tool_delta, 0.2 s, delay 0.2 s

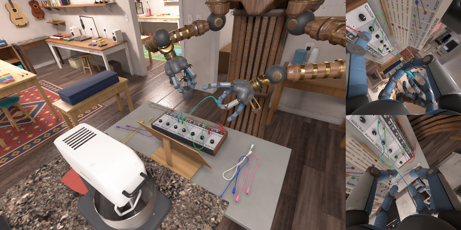R 35 466 885, 38 92 -7, 81 -37 -47, 52, tips 0 -36 179, 36 0 179, 0 36 179, -36 0 179. L 187 517 768, -80 57 15, -19 0 -98, 3, tips 0 12 163, 116 0 177, 0 -11 163, -116 0 177. Base. Camera 879, -5 59 80, 100 9 0

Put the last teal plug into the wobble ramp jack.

R462592450483508541501i500500500m500500500r500500500 L500500500500500500497t500476476i500500500m500535461r500500500 B500500500
